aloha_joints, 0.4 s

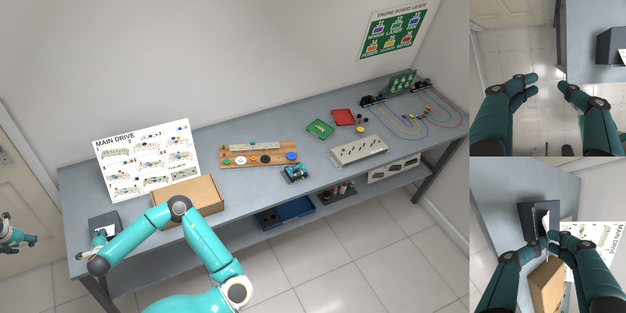R joints 154 21 -85 100 70 -95 112, 488 147 145, 78 -1 -62, 62 -1 78, 0, tips 0 -7 144, 12 7 146, -12 5 146. L joints 137 96 -69 92 -77 108 -67, 517 395 218, 23 0 -97, -11 -99 -3, 30, tips 0 24 145, 12 -23 146, -12 -23 147. Torso joints 297. Base. Camera -277 -54 1345, 60 -26 -76, -39 -92 1
[2.398, 1.682, -1.204, 1.610, -1.351, 1.882, -1.167, 0.24, 0.000, 0.024, 0.145, 0.012, -0.023, 0.146, -0.012, -0.023, 0.147, 2.686, 0.370, -1.489, 1.752, 1.224, -1.662, 1.956, 0.00, 0.000, -0.007, 0.144, 0.012, 0.007, 0.146, -0.012, 0.005, 0.146, 0.297, 0.000, 0.000, 0.000]

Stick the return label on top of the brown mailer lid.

[2.399, 1.680, -1.204, 1.610, -1.351, 1.882, -1.166, 0.24, 0.000, 0.024, 0.146, 0.012, -0.024, 0.147, -0.012, -0.023, 0.147, 2.762, 0.478, -1.410, 1.797, 1.322, -1.713, 1.886, 0.00, 0.000, -0.001, 0.142, 0.012, 0.002, 0.144, -0.012, 0.000, 0.144, 0.298, 0.000, 0.000, 0.000]
